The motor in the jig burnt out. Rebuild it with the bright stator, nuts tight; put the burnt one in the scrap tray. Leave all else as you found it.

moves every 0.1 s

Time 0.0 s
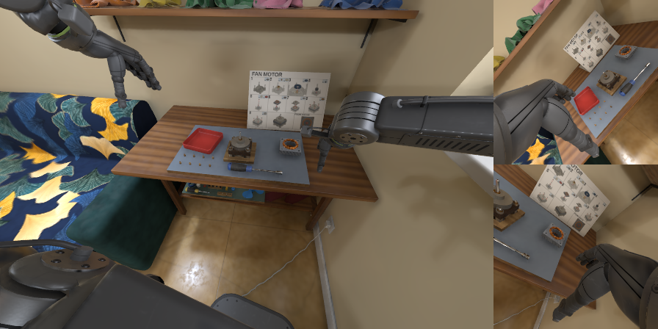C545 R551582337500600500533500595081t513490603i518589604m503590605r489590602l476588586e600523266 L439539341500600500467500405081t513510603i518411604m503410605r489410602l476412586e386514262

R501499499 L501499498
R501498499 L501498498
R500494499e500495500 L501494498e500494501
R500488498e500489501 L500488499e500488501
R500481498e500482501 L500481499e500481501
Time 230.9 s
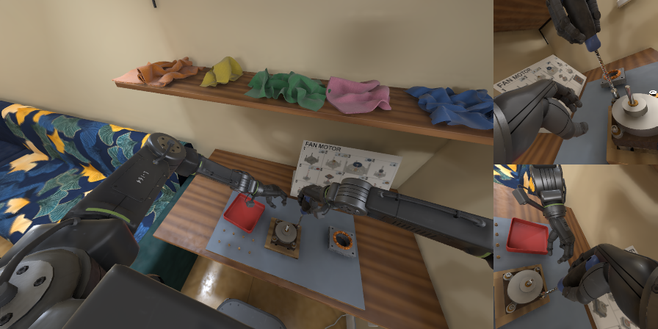C545 R548628324498600496474503596021t513519605i520553605m505553606r491536547l482535543e614567257 L531655341539591483409535476026t512480604i520441606m505442605r492466555l482467550e443572325

R501496503504548500500
R500499501502529500500
R500502500
R500504499
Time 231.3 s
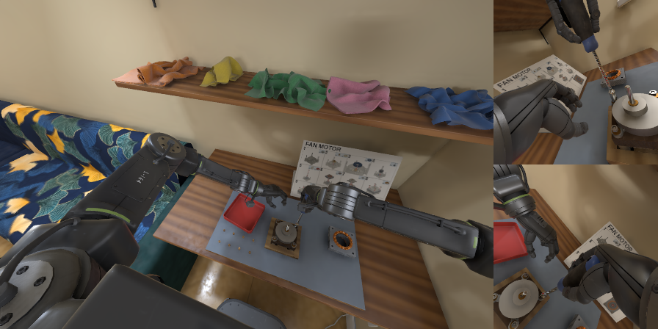C545 R548628325496600499507501600021t513519605i520553605m505553606r491536547l482535543e611572259 L531655341539591483409535476026t512480604i520441606m505442605r492466555l482467550e443572325

R500504499500499499500
R500502499501491499500e502496498
R499501499500479499500
R499502498500458500500
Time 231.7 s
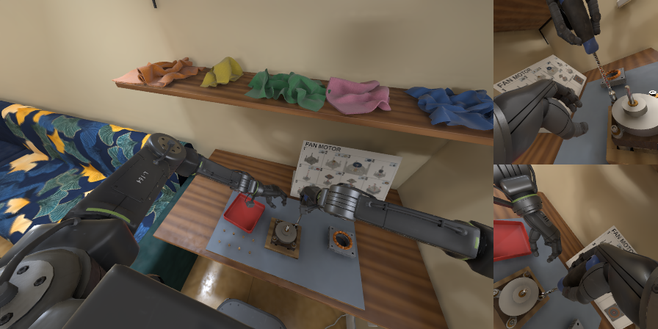C545 R548629325498600499494501600021t513519605i520553605m505553606r491536547l482535543e612572259 L531655341539591483409535476026t512480604i520441606m505442605r492466555l482467550e443573325

R498502497499441500500
R499501497500433500500
R500501499500434501500
R500501500501435502500
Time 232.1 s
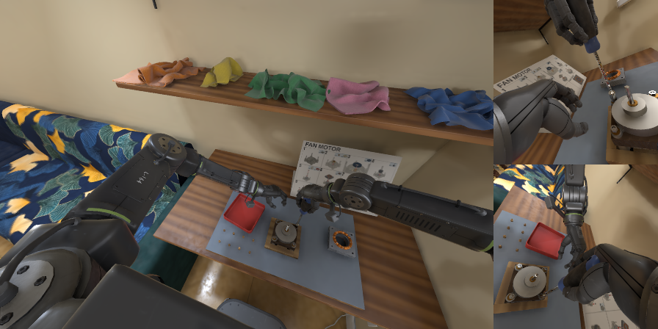C545 R548629324501600497430503571021t513520604i520553605m505553606r491536547l482535543e614564258 L531655342539591483409535476026t512480604i520441606m505442605r492466555l482467550e444573326

R499501500500434502500
R498501499500430502500
R498501498500426502500t499512497e469515536
R498501497499427502500e463506541
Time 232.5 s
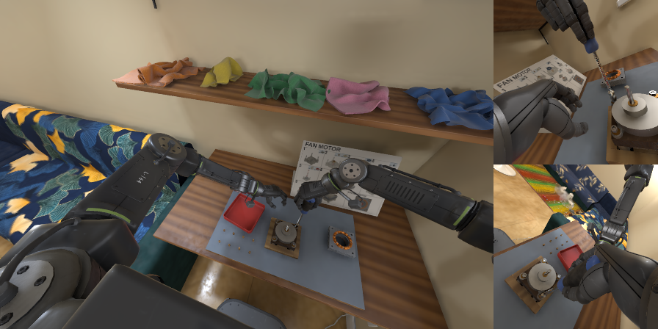C545 R548629324503600498400503502021t513519604i520553605m505552606r491536547l482535543e608567264 L531655342539591483409535476026t512480604i520441606m505442605r492466555l482467550e443573326

R498500497499436502500
R498499498499453502500e470498529
R498497498500476501500
R498495498500498501500
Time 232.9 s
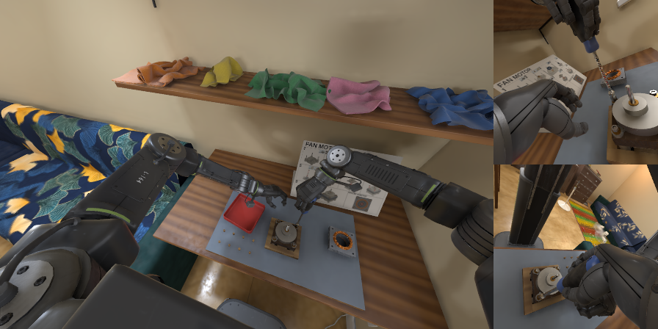C545 R548629323502600498411501455021t513519604i520553605m505552606r491536547l482535543e599567273 L531655341539591483409535476026t512480604i520441606m505442605r492466555l482467550e443572325

R499495498500515500500
R500496498500531500500
R500498500500548500500e527493473
R500499501500562500500
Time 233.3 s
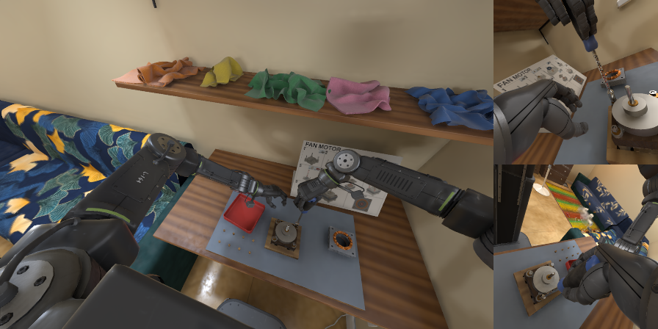C545 R548628324502600497400502490021t512519604i520553605m505552606r491536547l482535543e604566269 L531655341539591483409535476026t512480604i520441606m505442605r492466555l482467550e443573325

R500498501501569501500
R500498501501569501500e521472477
R499497500501565502500
R498497498501560502500e510490487 Le502500500
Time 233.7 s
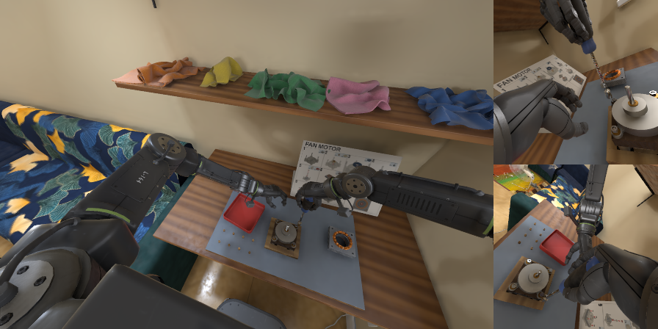C545 R548628325501600496421503562021t512519604i520552605m505553606r491536547l482535543e612558261 L531655341539591483409535476026t512480604i520441606m505442605r492466555l482467550e443572325

R498498498501560502500e507517487
R499498500502565501500
R502497503503566500500
R502496503504558500500e490523510
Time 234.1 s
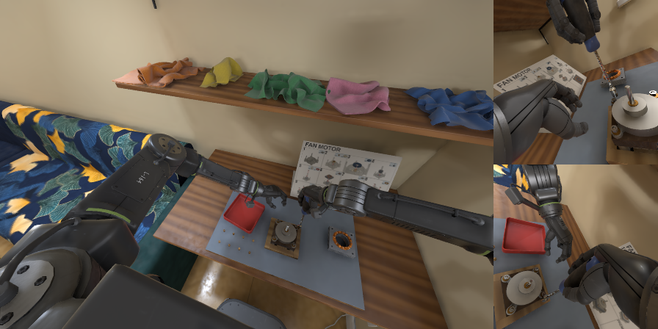C545 R548629324498600496479503598021t512519604i520552605m505553606r491536547l482535543e613565258 L531655341539591483409535476026t512480604i520441606m505442605r492466555l482467550e443573325

R501496502504542500500e489512513
R500497501502524500500e492502511
hold
hold
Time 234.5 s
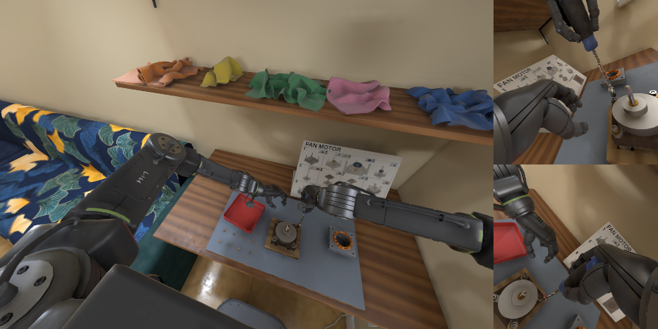C545 R549627325497600500507501600021t512519604i520552605m505553606r491536547l482535543e611567261 L531655341539591483409535476026t512480604i520441606m505442605r492466555l482467550e443572325

hold
hold
R499501499501500501500
R498503500502500502500t501513497i499498499m500492496
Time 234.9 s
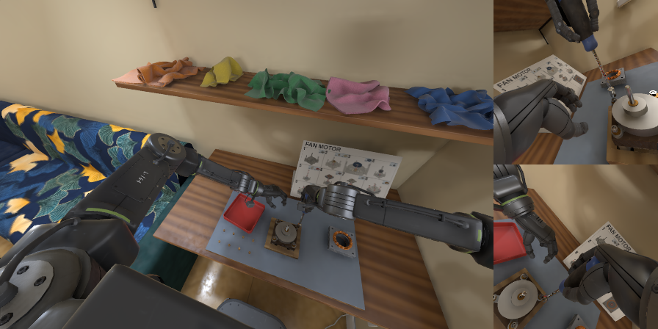C545 R548628325496600500507500600021t512519604i520552605m505553606r491536547l482535543e611567261 L531655341539591483409535476026t512480604i520441606m505442605r492466555l482467550e443573325

R498504500
R499504500501499502500
R500503499500493501500
R499503499500482500500
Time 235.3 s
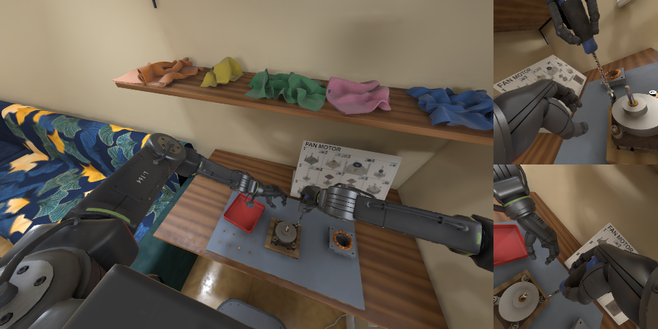C545 R548629326494600501504499600021t513519604i519552604m506553605r491536547l482535543e611568260 L531655341539591483409535476026t512480604i520441606m505442605r492466555l482467550e443573325

R499503498499463500500
R498503497499445500500e507473495
R499503497499439501500e502463503
R501502498500442501500
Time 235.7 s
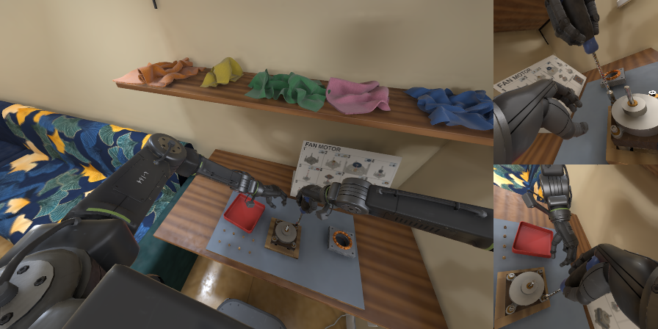C545 R547629325496600496449502586020t512520604i519552604m506553605r491536547l482535543e613561259 L531655342539591483409535476026t512480604i520441606m505442605r492466555l482467550e444573326

R501502500501447501500
R501502500501444501500e494522506
R499502499500437502500
R499502496499429503500
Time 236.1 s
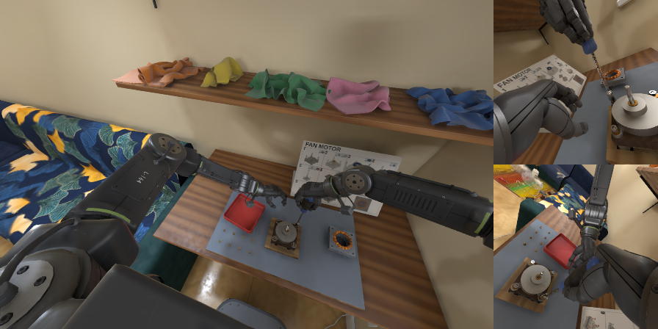C545 R548629325500600495412503548021t514520604i519552605m506553605r491536547l482535543e612561262 L531655342539591483409535476026t512480604i520441606m505442605r492466555l482467550e444573326

R499502496499424503500
R499501496499428503500e462518537
R499501497499438502500e462507536
R498500497499458502500
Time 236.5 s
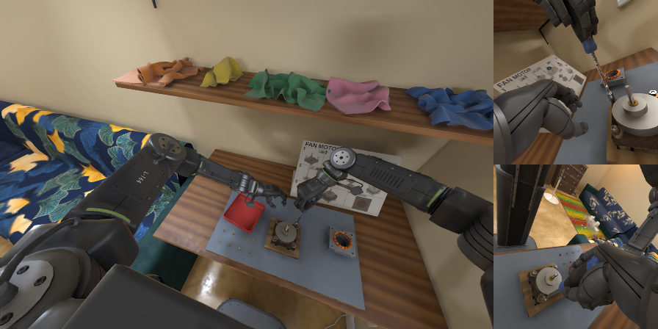C545 R548629324502600495407500465021t514519604i519552604m506552605r491536547l482535543e601568271 L531655341539591483409535476026t512480604i520441606m505442605r492466555l482467550e443573325

R498497497500481501500
R499496498500502501500
R499496498500517500500e510496492
R500496499500534500500e521494481
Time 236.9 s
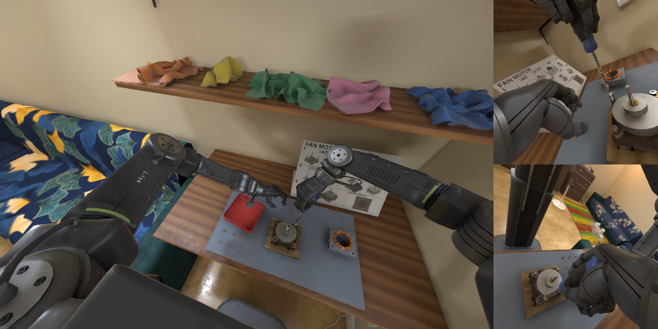C545 R548628323502600495406500465021t513519604i519552604m506553605r491536547l482535543e600567273 L531655341539591483409535476026t512480604i520441606m505442605r492466555l482467550e443572325

R499497500500552500500e529492472
R500499501501565500500
R500499501501571501500e531481466
R500498501501570501500
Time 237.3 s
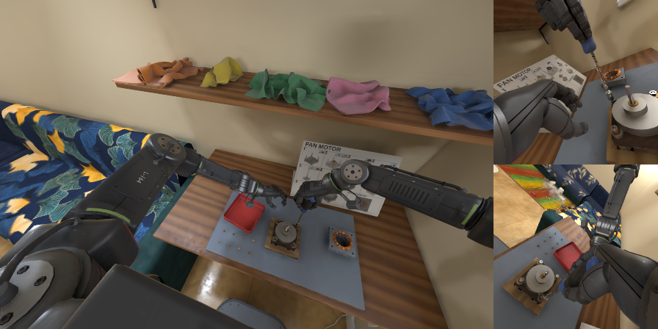C545 R548628324500600494406502534021t513519604i519552604m506553605r491536547l482535543e609564264 L531655341539591483409535476026t512480604i520441606m505442605r492466555l482467550e443573325

R499497500501564502500t499513497i500498500
R497497499501558502500e510494486 Le502500500
R497498499501559502500e508522485
R499499500502566501500
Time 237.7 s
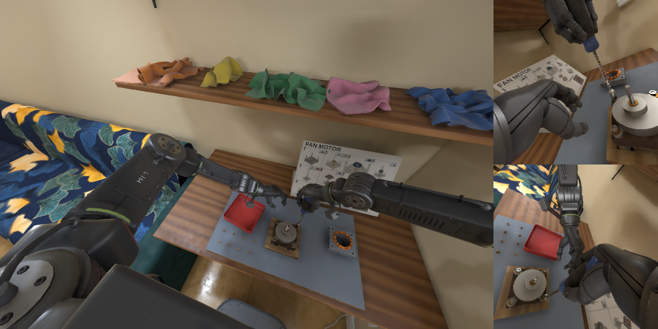C545 R547628324496600494448503585021t512519604i520552605m506553605r491536547l482535543e614560258 L531655341539591483409535476026t512480604i520441606m505442605r492466555l482467550e443573325

R502497503503565501500
R502496504504556500500
R501496503504538500500
R500498501502521500500
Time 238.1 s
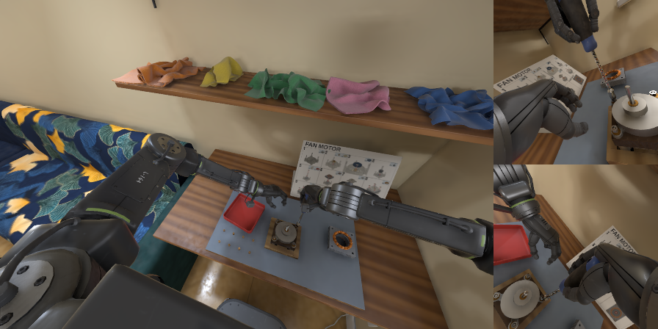C545 R548628325494600500503500600021t512519604i520552605m506553605r491536547l482535543e612569259 L531655341539591483409535476026t512480604i520441606m505442605r492466555l482467550e443573325

hold
hold
hold
hold
R499500499500500500500
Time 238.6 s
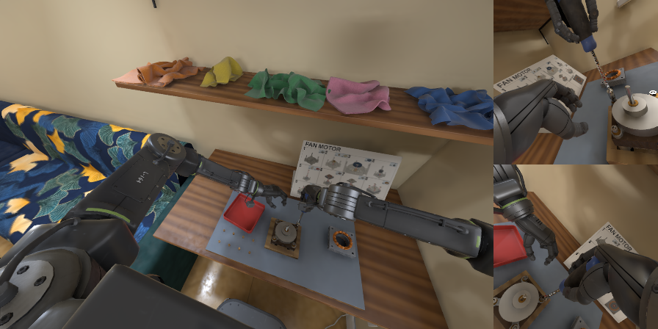C545 R548628325494600501507500600021t512519604i520552605m506553605r491536547l482535543e611571259 L531655341539591483409535476026t512480604i520441606m505442605r492466555l482467550e443573325

R499502499500500501500
R499503498
R500504498500499501500
R500503498500492500500
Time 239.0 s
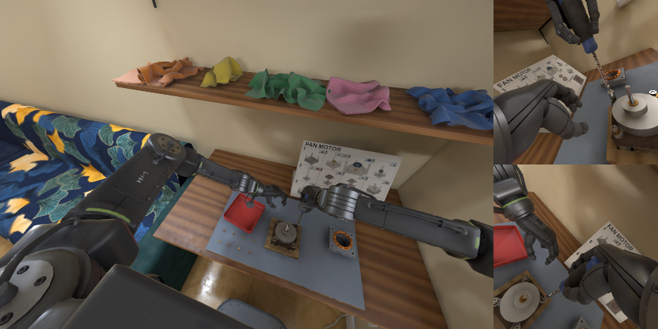C545 R548628325493600501507500600021t512519604i520552605m506553605r491536547l482535543e611571259 L531655341539591483409535476026t512480604i520441606m505442605r492466555l482467550e443573325

R499502499500482500500e505491496
R499502498499463500500
R498503497499446500500
R499502496499438500500e503466503
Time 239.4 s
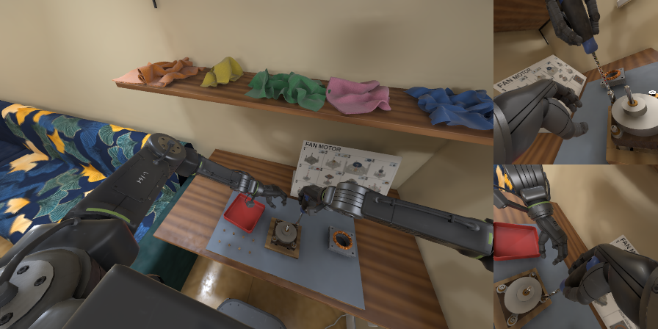C545 R548629325494600497474501597020t512520604i520552605m506554605r491536547l482535543e614566258 L531655341539591483409535476026t512480604i520441606m505442605r492466555l482467550e444573326

R500502498500438501500
R501501500501441501500
R501501500501437502500
R500501498500431502500
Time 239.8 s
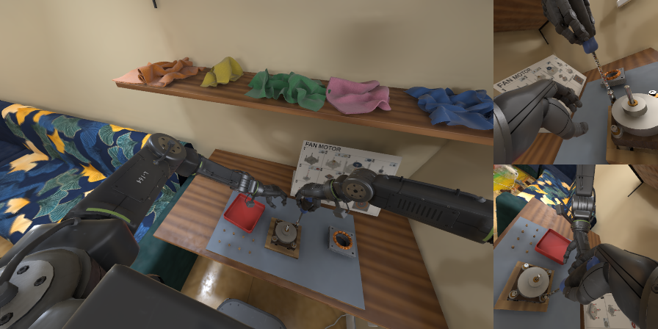C545 R548629325499600494419502558020t513520604i520552605m506554605r491536547l482535543e613561260 L531655342539591483409535476026t512480604i520441606m505442605r492466555l482467550e444573326

R499501497499425502500
R499501496499423502500e462517540
R499501497499431502500e459503542
R499501497499444502500e463495536
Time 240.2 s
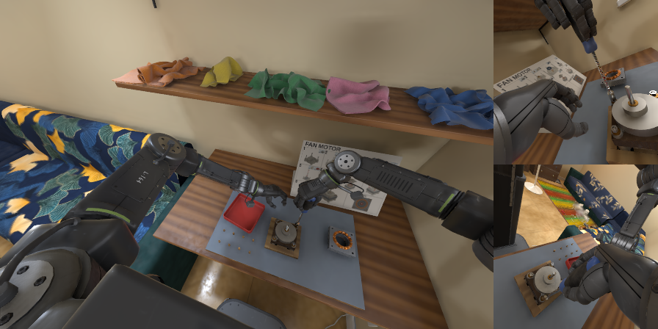C545 R548629324503600494402502480021t513520604i520552605m506553605r491536547l482535543e603567271 L531655341539591483409535476026t512480604i520441606m505442605r492466555l482467550e443573325

R499498498
R499496498500489501500
R499496498500509501500
R499496499500524500500
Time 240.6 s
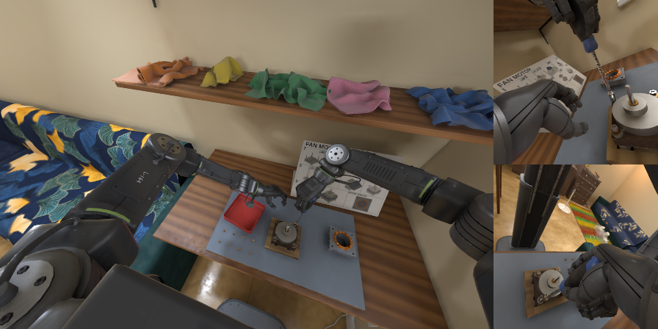C545 R548628323503600494409500458021t512519604i520552605m506553605r491536547l482535543e599565274 L531655341539590483409535476026t512480604i520441606m505442605r492466555l482467550e443573325

R499497499500542500500e525495477
R499498500500558500500
R499498501501568500500e533481466
R500498501501571500500
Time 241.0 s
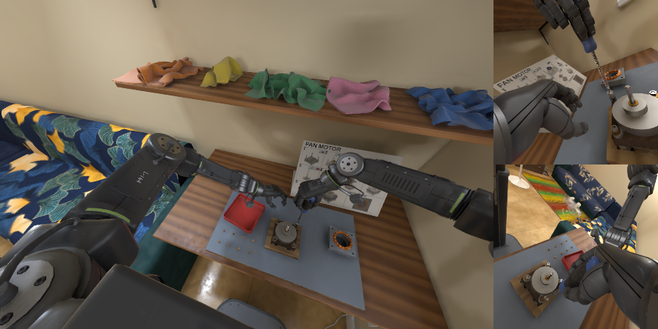C545 R548628324501600493401502512021t512519604i520552605m506553605r491536547l482535543e607562266 L531655341539591483409535476026t512480604i520441606m505442605r492466555l482467550e443573325

R499497501501566501500e515461483
R499497500501559502500e507465491
R497497499501553503500e507489490 Le502500500
R497499498501555502500e508519488 Le501501500
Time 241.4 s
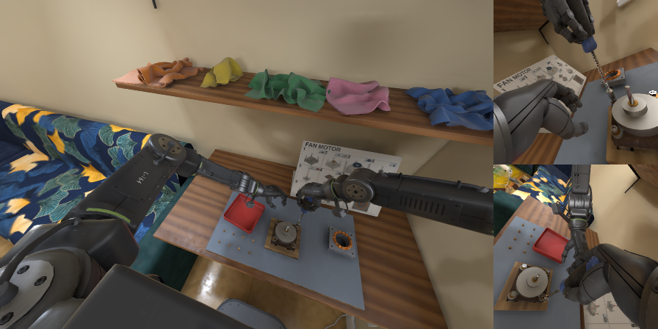C545 R548628324497600493432503573021t512519604i520552605m506553605r491536547l482535543e612552261 L531655341539591483409535476026t512480604i520441606m505442605r492466555l482467550e443573325

R499498500502562501500
R502497503503562500500
R503495504504554500500
R501496503503537500500
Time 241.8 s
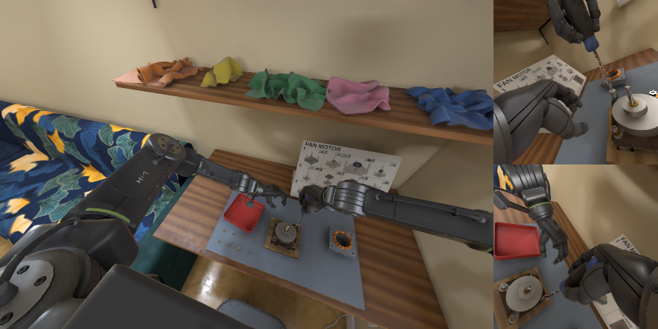C545 R548628325493600498490502599021t512519604i520552605m506553605r491536547l482535543e612562260 L531655341539591483409535476026t512480604i520441606m505442605r492466555l482467550e443573325

R500498501502521500500
R499499500
hold
R500499499
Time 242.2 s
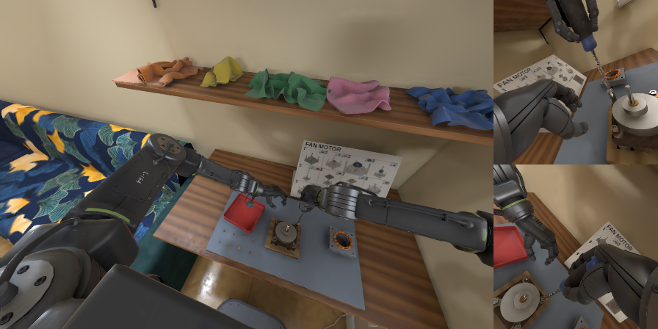C545 R548627325493600500508500600021t512519604i520552605m506553605r491536547l482535543e611565261 L531655341539591483409535476026t512480604i520441606m505442605r492466555l482467550e443573325

hold
Rt501513497
R499501499
R499503499
R499504499
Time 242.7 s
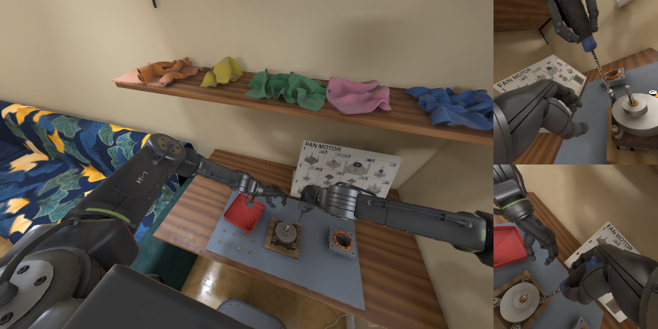C545 R548628325493600500508500600021t513519604i520552605m506553605r491536547l482535543e611565261 L531655341539591483409535476026t512480604i520441606m505442605r492466555l482467550e443573325

R500504499500497500500
R500502498500491500500
R499502498500479500500e506490494
R499503497499460500500
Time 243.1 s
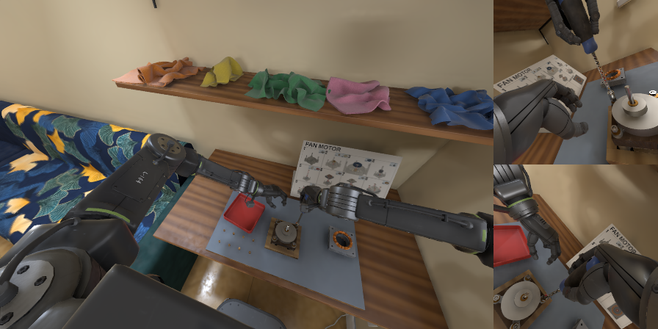C545 R548629325493600500499500600021t513520604i520552605m506553605r491536547l482535543e612565260 L531655341539591483409535476026t512480604i520441606m505442605r492466555l482467550e443573325

R498503496498445500500e504467499
R499502496499441501500e498461506 Le501500500
R501502499500445501500e494473509 Le501501500
R501501501501450501500e497503504
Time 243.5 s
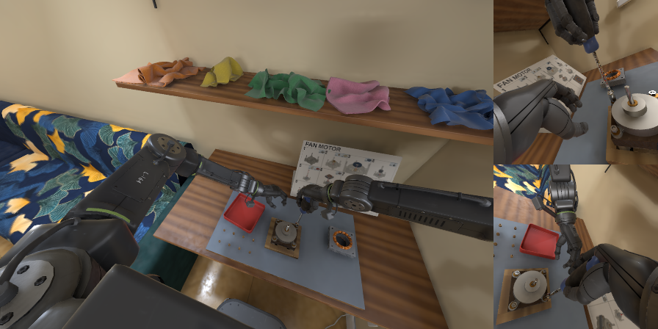C545 R547629324496600494442502581020t512521604i520552605m506554605r491536547l482535543e612554261 L531655342539591483409535476026t512480604i520441606m505442605r492466555l482467550e443573326

R501502501501445501500e495532505
R500502498500435502500
R500502496499426502500
R499501495499422503500
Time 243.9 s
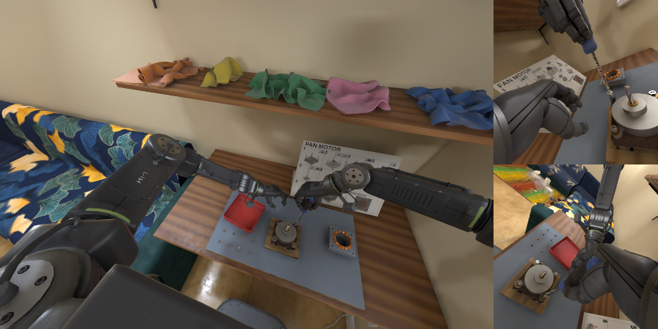C545 R548629325501600493404503528020t514520604i520553605m506554605r491536547l482535543e609563264 L531655342539591483409535476026t512480604i520441606m505442605r492466555l482467550e443573326

R499501496499428503500e461512539
R499501496499439502500e462504536 Le504498501
R499499497499461501500e473499525
R499497498500483501500
